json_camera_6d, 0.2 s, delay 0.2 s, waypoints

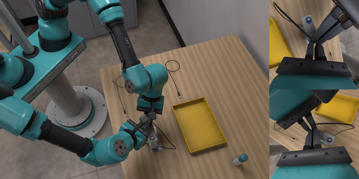R 39 139 832, 57 -27 77, 75 55 -37, 2. L 56 116 862, -4 85 53, -98 -14 15, 8. Camera 939, -6 -50 -87
{"right": {"position": [0.039, 0.139, 0.832], "rotation": [0.327, -0.792, -0.516, 0.752, 0.548, -0.366], "gripper": 0.002}, "left": {"position": [0.056, 0.116, 0.862], "rotation": [-0.204, 0.507, -0.837, -0.978, -0.145, 0.151], "gripper": 0.008}}

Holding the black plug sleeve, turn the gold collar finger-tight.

{"right": {"position": [0.039, 0.139, 0.832], "rotation": [0.325, -0.791, -0.518, 0.752, 0.549, -0.366], "gripper": 0.000}, "left": {"position": [0.059, 0.118, 0.861], "rotation": [-0.350, 0.475, -0.807, -0.928, -0.291, 0.231], "gripper": 0.000}}
